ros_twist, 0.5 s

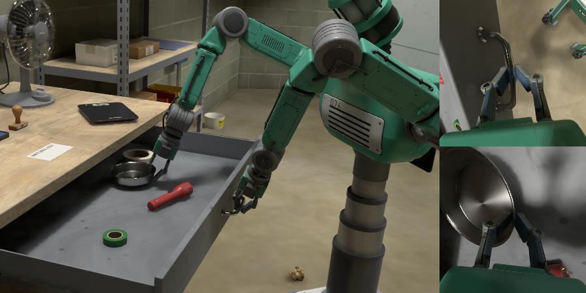R 591 -344 774, 34 -13 -93, -86 35 -36, 6. L 415 -24 795, 9 -43 -90, -80 50 -32, 8. Base. Camera 985 1187 1442, -35 -87 -33, -93 35 7

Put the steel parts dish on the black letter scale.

right_twist: {linear: {x: -0.116, y: 0.022, z: 0.089}, angular: {x: -0.17, y: -0.43, z: 0.00}}
right_gripper: {position: 0.000}
left_twist: {linear: {x: 0.000, y: 0.000, z: 0.000}, angular: {x: 0.00, y: 0.00, z: 0.00}}
left_gripper: {position: 0.000}
cmd_vel: {linear: {x: 0.000, y: 0.000}, angular: {z: 0.000}}
